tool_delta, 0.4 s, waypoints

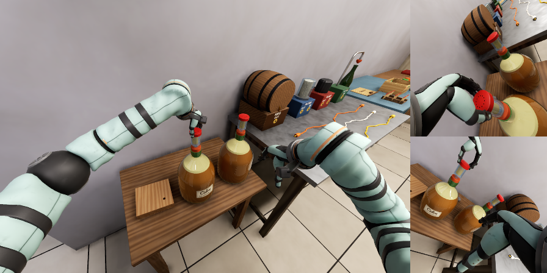R 196 347 279, 0 100 0, -17 0 99, 81, tips 13 -10 103, 18 89 104, 3 90 105. L -29 336 451, 0 100 1, -32 1 -95, 38, tips 10 -14 104, 19 -64 105, 3 -64 105. Base. Camera 1389, 1 62 78, 100 -2 0

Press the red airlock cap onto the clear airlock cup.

R499503501 L499499499498500499486t508457482i498530490m501517495 B500500500
